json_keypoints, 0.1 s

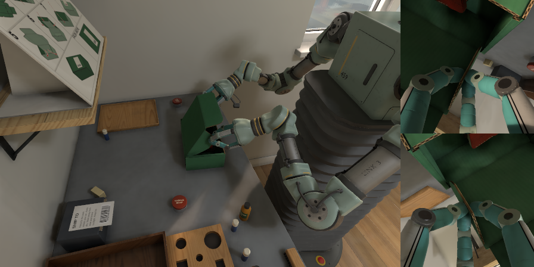R 543 -181 144, 77 39 -50, 23 57 79, 1, tips 0 -8 146, 8 5 147, -8 -1 145. L 516 25 143, 85 -13 -50, -39 49 -78, 0, tips 0 5 146, 9 -6 146, -7 -2 146. Base. Camera 589 594 696, -3 -74 -67, -100 3 2
{"right": {"points": [450.3, -228.0, 204.6, 540.5, -187.4, 135.9, 545.3, -175.6, 152.3], "thumb": [0.0, -7.7, 145.6], "index": [8.0, 5.5, 146.5], "middle": [-7.8, -0.6, 145.3]}, "left": {"points": [413.2, 40.2, 203.6, 511.9, 29.7, 135.4, 519.6, 19.9, 151.1], "thumb": [0.0, 4.9, 146.3], "index": [9.4, -6.3, 146.1], "middle": [-7.5, -2.4, 146.0]}, "base": [0.0, 0.0, 0.000]}

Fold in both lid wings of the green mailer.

{"right": {"points": [431.0, -237.0, 158.5, 532.8, -193.1, 110.9, 533.2, -179.0, 131.1], "thumb": [0.0, 5.4, 137.5], "index": [-9.9, -7.9, 133.4], "middle": [11.2, -5.5, 133.3]}, "left": {"points": [390.9, 43.7, 158.6, 501.6, 31.4, 111.9, 505.9, 17.2, 133.1], "thumb": [0.0, -10.0, 137.7], "index": [-7.5, 5.8, 134.1], "middle": [11.5, 6.4, 133.0]}}
